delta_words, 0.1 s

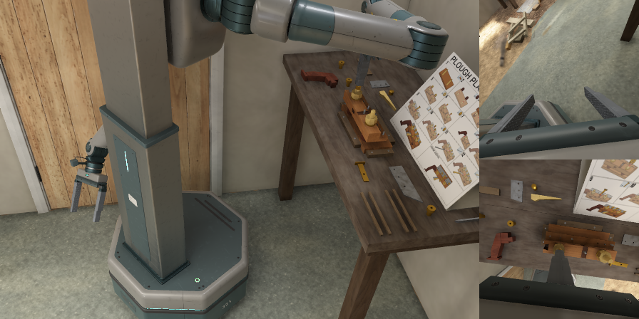R 427 895 1378, 1 100 0, 16 0 -99, 0. L -544 1455 1262, -18 77 -61, -79 26 56, 128. Base. Camera 1845, 2 67 74, 100 -3 0

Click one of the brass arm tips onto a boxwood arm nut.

R down 1 tipleft 1 L right 1 up 1 tipaway 0 B500500500
